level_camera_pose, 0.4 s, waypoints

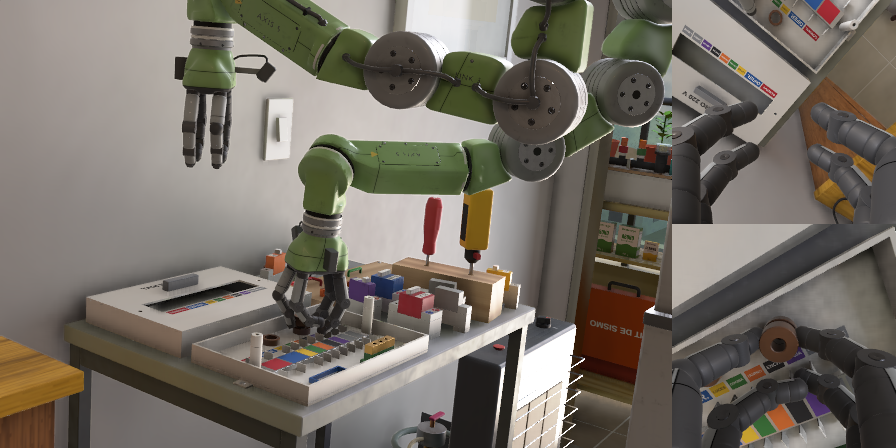R -8 448 1347, -6 100 5, 89 3 46, 18, tips 18 -20 146, 18 14 145, -18 15 145, -18 10 131. L -170 186 1280, 0 100 0, 0 0 -100, 39, tips 18 27 146, 18 -28 147, -18 -28 147, -18 28 147. Base. Camera 1313, 2 21 98, 100 -8 0
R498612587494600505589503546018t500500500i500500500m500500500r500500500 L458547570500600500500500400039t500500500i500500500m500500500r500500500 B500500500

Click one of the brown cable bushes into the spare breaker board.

R498612587494600505589503546025t500487500i500505499m500471482r500504501 L457547570500600500500500400038t500499499i500500499m500500499r500500499
